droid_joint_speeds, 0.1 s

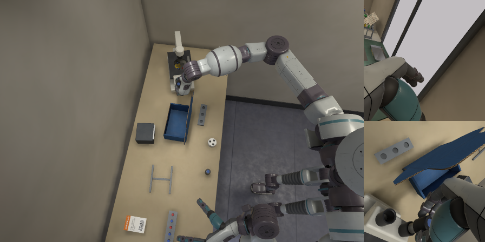R joints 110 69 -90 90 77 -70 -80, 763 -591 253, 41 -65 -64, 7 72 -69, 25, tips 21 35 153, 34 80 155, 9 80 154. L joints 83 35 -29 133 20 -115 120, 690 180 578, 78 -42 -47, -47 -88 1, 119, tips 21 14 152, 30 -130 154, 6 -130 154. Torso joints 492. Base. Camera 709 176 1518, 2 -38 -92, -100 -2 -2

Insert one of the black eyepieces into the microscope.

[-0.02, 0.00, 0.01, -0.04, 0.01, 0.02, -0.04, 0.92, 0.000, 0.000, 0.000, 0.000, 0.000, 0.000, 0.000, 0.000, 0.000, 0.01, -0.01, -0.01, -0.01, -0.01, 0.00, 0.00, 0.00, 0.000, 0.000, 0.000, 0.000, 0.000, 0.000, 0.000, 0.000, 0.000, -0.001, 0.000, 0.000, 0.00]
